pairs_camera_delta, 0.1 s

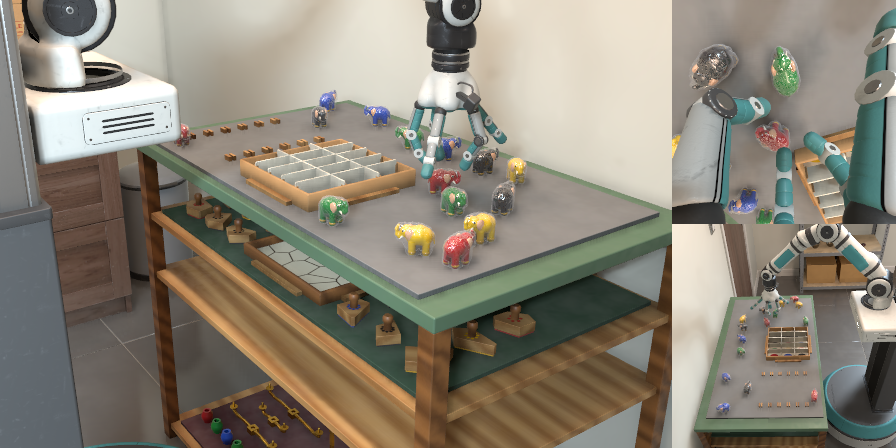R 184 -110 1397, 1 92 38, -76 -24 60, 47, tips 0 -35 146, 108 -35 134, 18 24 146, -18 24 146, -113 -37 129. Base. Camera 522, 0 -92 -38

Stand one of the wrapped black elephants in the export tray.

position x=+19 y=+4 z=-6 rotation rx=+0.0 ry=-1.4 rz=-0.5 grip=-6 thumb thumb_x=+0 thumb_y=+3 thumb_z=-1 index index_x=+4 index_y=-1 index_z=-3 middle middle_x=-3 middle_y=-4 middle_z=-1 ring ring_x=+3 ring_y=-4 ring_z=-1 little little_x=+1 little_y=+1 little_z=+1 | base forward=+0 left=+0 turn_left=+0.0
